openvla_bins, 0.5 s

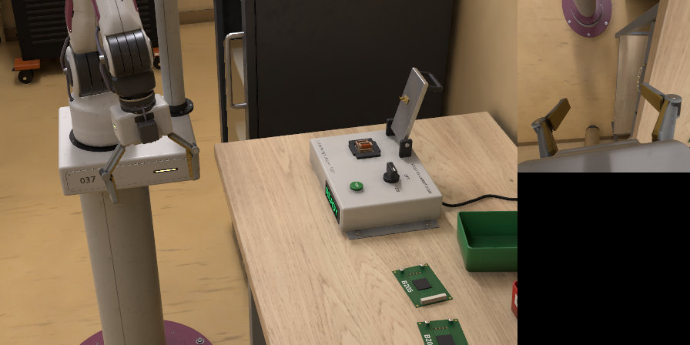R -196 32 1632, 11 85 51, 92 -28 28, 144. Camera 1920, -2 -83 -56

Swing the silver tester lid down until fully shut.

207 80 132 110 93 76 255
